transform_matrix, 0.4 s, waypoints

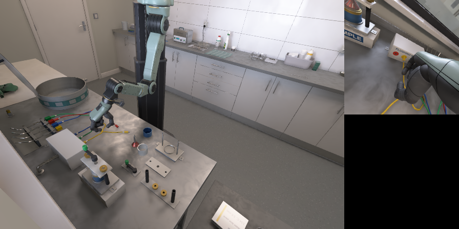R 437 -417 82, 1 9 -100, 26 -96 -8, 13, tips 22 34 128, 23 79 131, 8 52 89, -13 48 79. Base. Camera 1231 -344 745, -74 32 -59, 35 94 7
matrix: 0.965 0.261 0.009 0.437 0.259 -0.962 0.088 -0.417 0.031 -0.082 -0.996 0.082; gripper: 0.013; thumb: 0.022 0.034 0.128; index: 0.023 0.079 0.131; middle: 0.008 0.052 0.089; ring: -0.013 0.048 0.079
base: 0.000 0.000 0.000

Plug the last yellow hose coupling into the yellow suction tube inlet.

matrix: 0.747 0.665 0.001 0.423 0.662 -0.743 0.100 -0.382 0.068 -0.074 -0.995 0.078; thumb: 0.021 0.033 0.128; middle: 0.008 0.053 0.089; ring: -0.013 0.048 0.080
